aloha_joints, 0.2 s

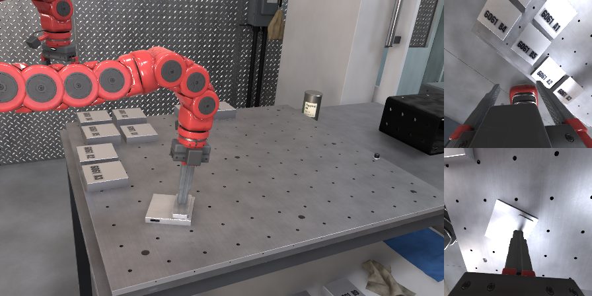R joints -16 23 31 5 17 -36 -79, 554 -419 37, -12 7 -99, 61 -78 -13, 0. L joints -2 33 -8 1 3 -34 17, 711 34 171, 0 0 -100, 0 -100 0, 80. Torso joints 738. Camera -163 -741 525, 87 28 -41, 34 -94 7
[-0.027, 0.582, -0.133, 0.013, 0.046, -0.597, 0.300, 1.00, -0.286, 0.406, 0.542, 0.094, 0.290, -0.635, -1.379, 0.00, 0.738]

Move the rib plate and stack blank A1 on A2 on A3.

[-0.132, 0.582, -0.065, 0.012, 0.021, -0.598, 0.264, 1.00, -0.238, 0.426, 0.534, 0.061, 0.252, -0.563, -1.451, 0.02, 0.736]
